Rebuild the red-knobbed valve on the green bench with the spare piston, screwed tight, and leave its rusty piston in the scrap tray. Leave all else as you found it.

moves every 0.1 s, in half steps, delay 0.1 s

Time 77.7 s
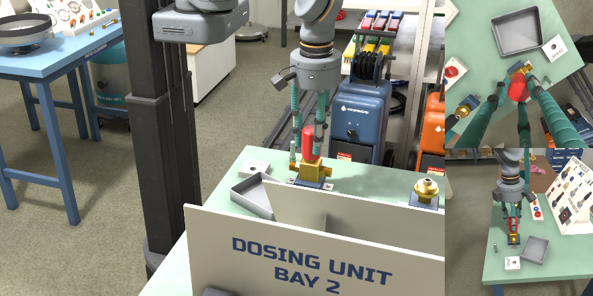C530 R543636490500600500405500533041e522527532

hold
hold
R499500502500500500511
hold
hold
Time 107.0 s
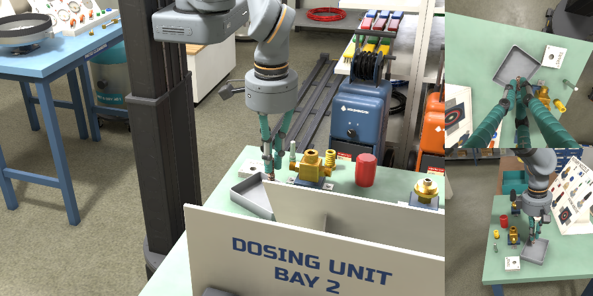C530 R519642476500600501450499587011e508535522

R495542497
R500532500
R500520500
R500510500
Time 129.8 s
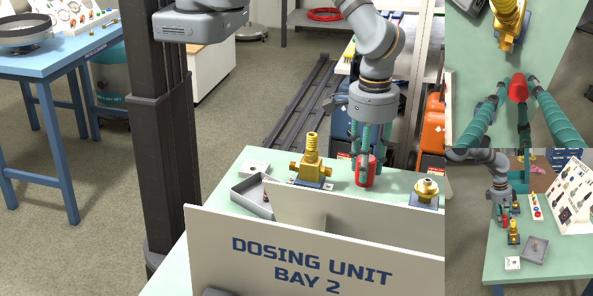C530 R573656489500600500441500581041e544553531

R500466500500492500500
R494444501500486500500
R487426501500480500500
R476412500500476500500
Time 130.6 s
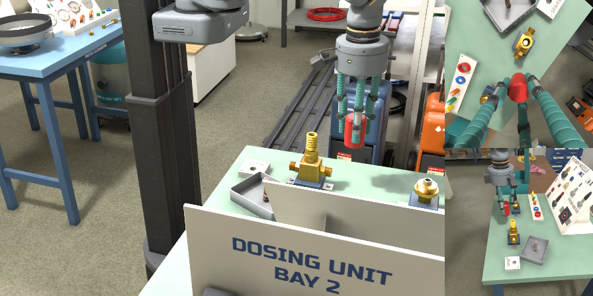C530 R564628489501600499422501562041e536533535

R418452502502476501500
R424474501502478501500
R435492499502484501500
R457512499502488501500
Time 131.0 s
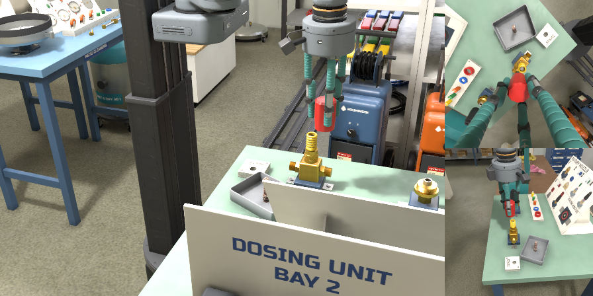C530 R547620490501600499413501549041e523522537

R478526500500490503500
R492538501500490503500
R499542502499488502500
R500542500500488500500
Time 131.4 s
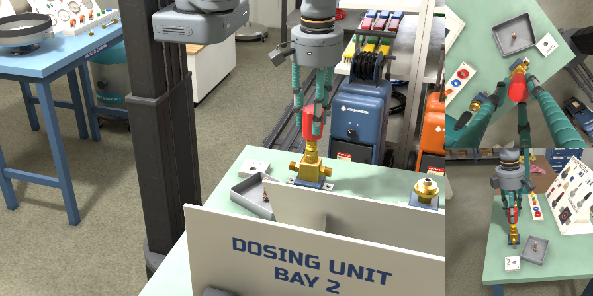C530 R543626490500600500409499541041e521522536

R501540498498490499500
R498534499498492499500
R500524500500494500500
R500516500500496500500
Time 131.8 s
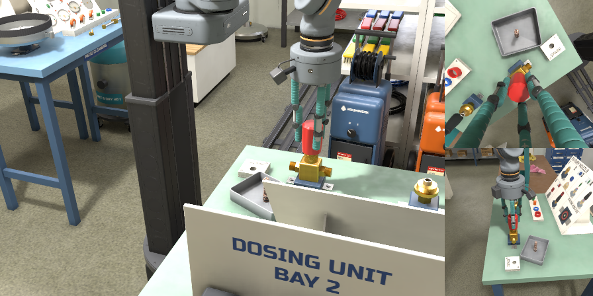C530 R543634490500600500406500535041e522526533

R500514500500496500500
hold
hold
R500502500500528500500
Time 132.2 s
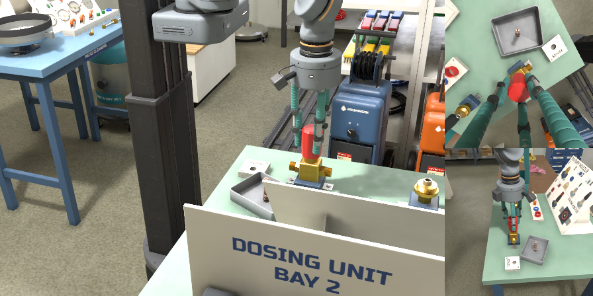C530 R543636490500600500405500533041e522527532

R500502500500560500500
R500502500500586500500
R500502500500602500500
R500502500501608498500
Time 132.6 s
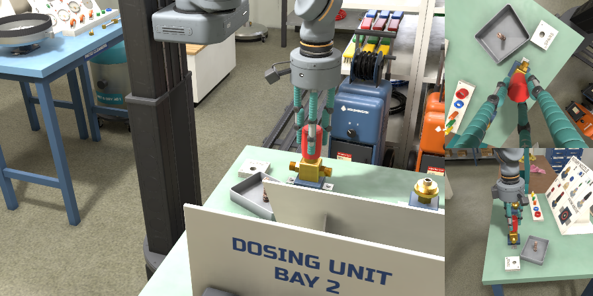C530 R543636490500600500439500579041e523527532

R500502500500610497500
R500502500498612499500
R500502500500612500500
R500502500501612498500
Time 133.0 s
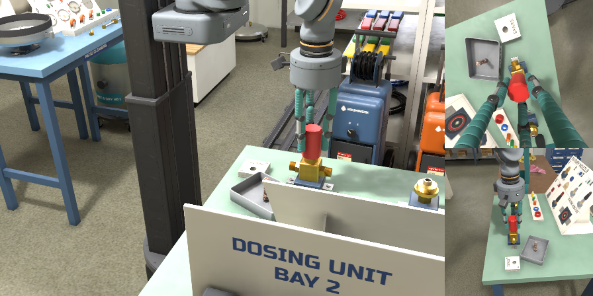C530 R543636490500600500507500600041e525527533

R500502500498612499500
R500502500498610499500
R500502500500610497500
R500502500500612497500
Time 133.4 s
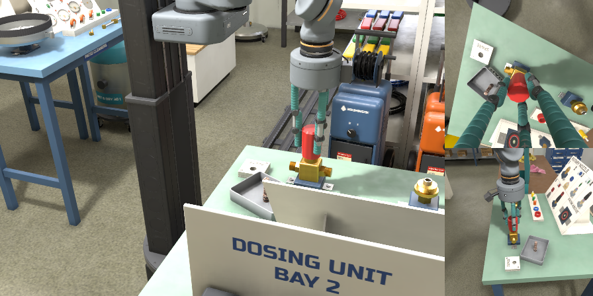C530 R543636490499600500578500562041e526528534

R500502500498612499500
R500502500498612499500
R500502500498612499500
R500502500498612499500
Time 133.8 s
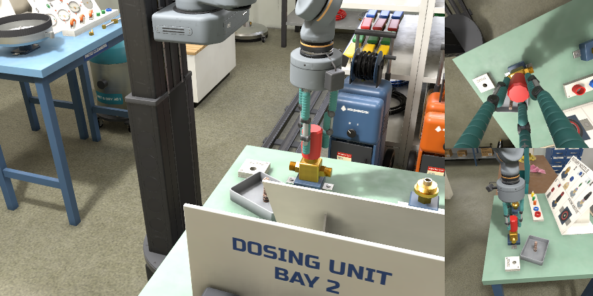C530 R543636490499600500599501484041e528529535

R500502500498610499500
R500502500498610499500
R500502500498612499500
R500502500498612499500
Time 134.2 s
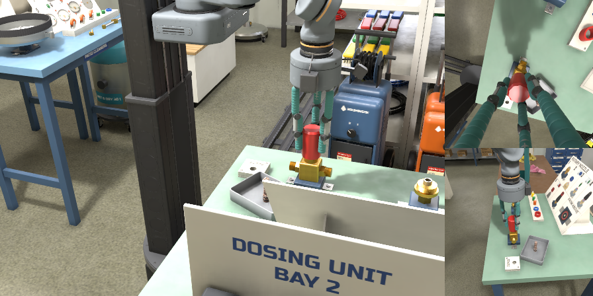C530 R543636490500600500555501416041e529531537

R500502500498612499500
R500502500498610499500
R500502500498610499500
R500502500498612499500
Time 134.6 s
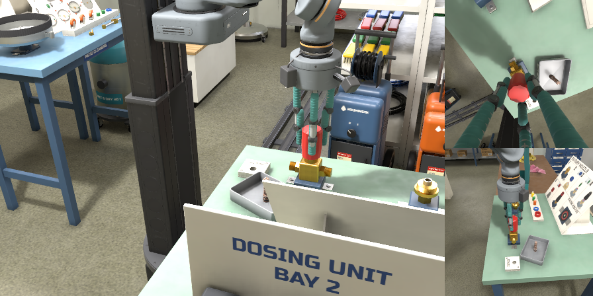C530 R543636490500600501475501403041e530532538

R500502500500608500500
R500502500500594500500
R500502500500572500500
R500502500500540500500
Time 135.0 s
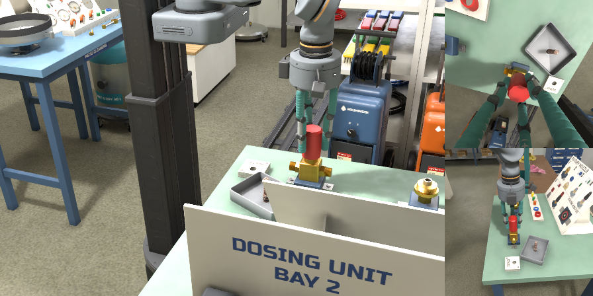C530 R543636490500600501416500445041e531534539

R500502500500514500500
hold
hold
R500502500500500500511
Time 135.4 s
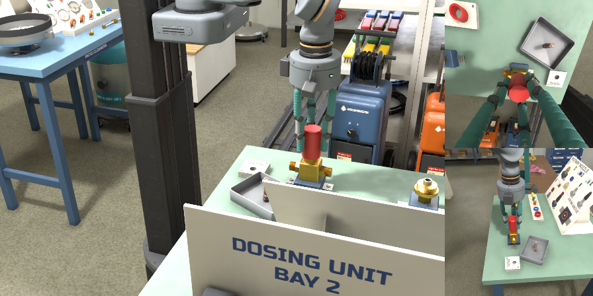C530 R543636490500600500410500455041e531535540

hold
hold
hold
R500500500500492500500
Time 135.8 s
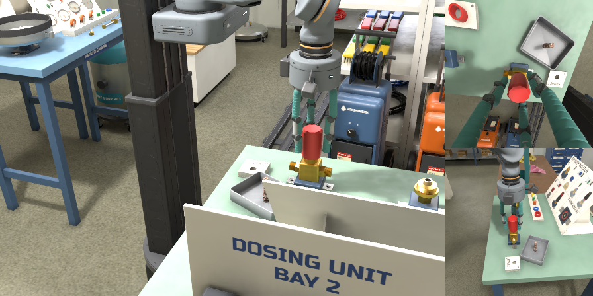C530 R543637490500600501410500456052e531535540

R500500500500454500500
R500500500498412499500
R500498497498392499500
R500498500500388500500
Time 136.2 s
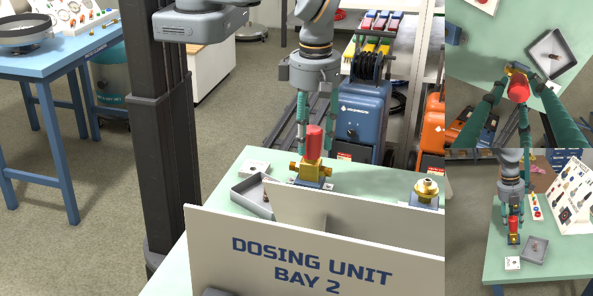C530 R543637490500600500438500422052e530534539

R500500500499390502500
R500500500500388500500
R500500500500388500500
R498500499500390500500
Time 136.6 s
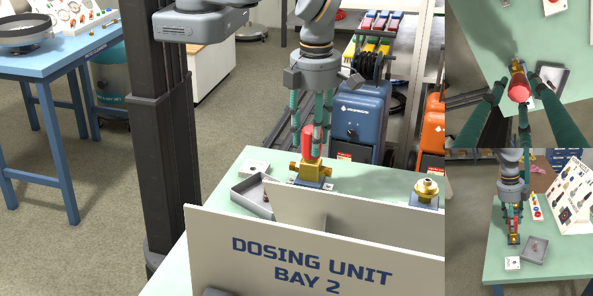C530 R543636490500600500516500401052e530532538

R500500500500390500500
R501498498500388500500
R502500501500388500500
R500500500500390500500
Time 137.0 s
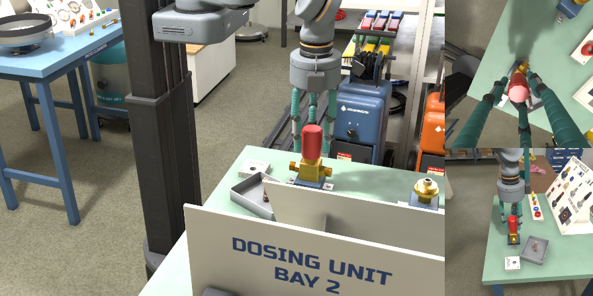C530 R543636490500600500584500446052e529530537

R500500500500390500500
R500500500500390500500
R500500500500390500500
R500500500502390501500
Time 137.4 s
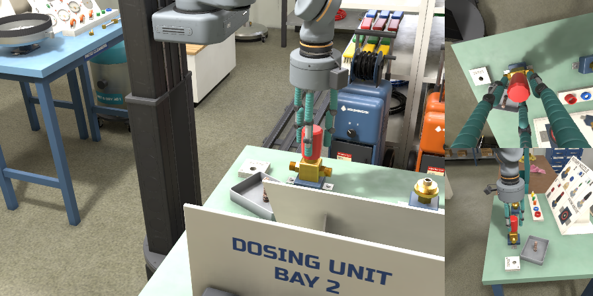C530 R543636490500600499597500525052e527529535

R500500500502388501500
R500500500500388500500
R500500500500390500500
R500498500500390500500
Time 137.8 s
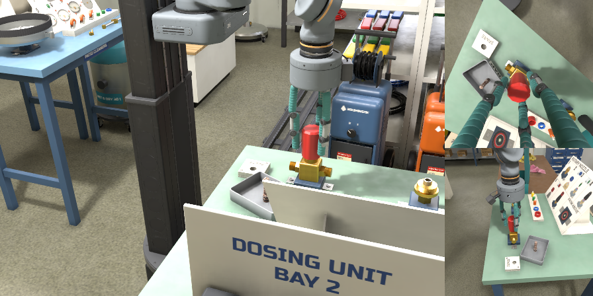C530 R543636490500600500547501588052e526528534

R500500500500390500500
R500500500500388500500
R500500500500388500500
R500500500500396500500
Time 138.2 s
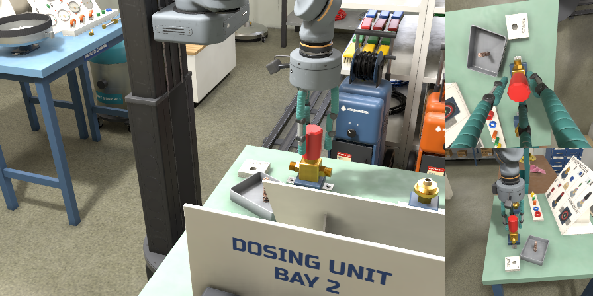C530 R543636490500600500466501594052e524527533

R500500500500436500500
R500500500502478501500
hold
R500500500500500500460
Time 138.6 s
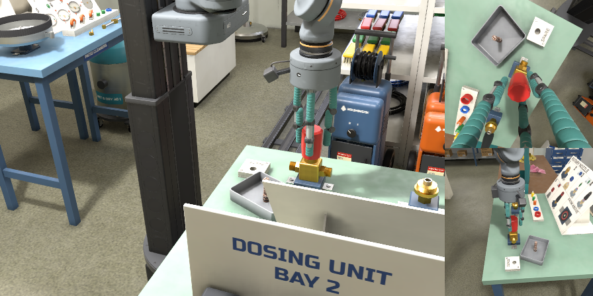C530 R543636490500600500433500574052e523527532

R500500500498500499460
R500500500500500500460
R500500500500500500460
R500500500500500500490
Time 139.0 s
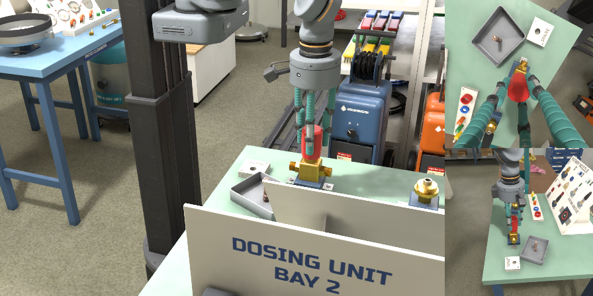C530 R543636490500600500433500574042e523527532

R500500500500500500490
R500500500500500500490
hold
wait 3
R500500500500546500500
